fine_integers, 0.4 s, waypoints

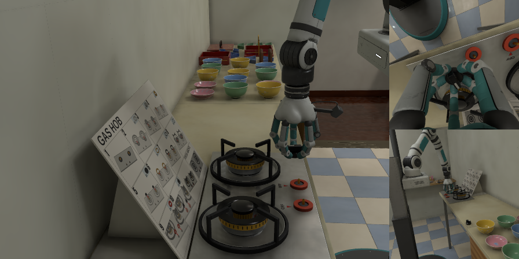R 390 270 83, 0 -2 -100, 96 29 -1, 31, tips 0 -23 145, 23 -7 145, 14 19 145, -14 19 145, -22 -8 144. Base. Camera 505 1265 521, 13 -93 -35, -99 -13 -4
38986,26988,8286,18679,25165,-235,3101,0,-2330,14485,2251,-745,14524,1430,1925,14518,-1378,1872,14473,-2175,-770,14435,0,0,0

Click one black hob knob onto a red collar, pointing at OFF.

38278,42114,8860,20665,23539,-203,1652,0,-822,13677,-1,37,13178,230,-175,13118,-66,162,13324,-186,-122,13332,-2,9,4
